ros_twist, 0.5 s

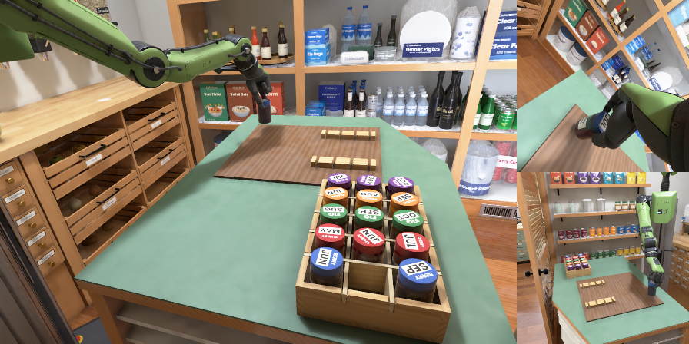R 716 -2 1003, 18 -21 -96, 76 65 0, 23, tips 15 20 124, 15 72 125, 7 44 67, -10 40 59. Base. Camera 115 -877 1293, 48 75 -46, 82 -57 -8

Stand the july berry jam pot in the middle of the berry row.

twist: {linear: {x: -0.073, y: -0.158, z: 0.098}, angular: {x: 0.00, y: 0.00, z: -0.28}}
gripper: {position: 0.009}
thumb: {thumb_x: 0.000, thumb_y: 0.000, thumb_z: 0.000}
index: {index_x: 0.000, index_y: 0.000, index_z: 0.000}
middle: {middle_x: 0.000, middle_y: 0.001, middle_z: -0.005}
ring: {ring_x: 0.000, ring_y: 0.001, ring_z: -0.002}
cmd_vel: {linear: {x: 0.000, y: 0.000}, angular: {z: 0.000}}
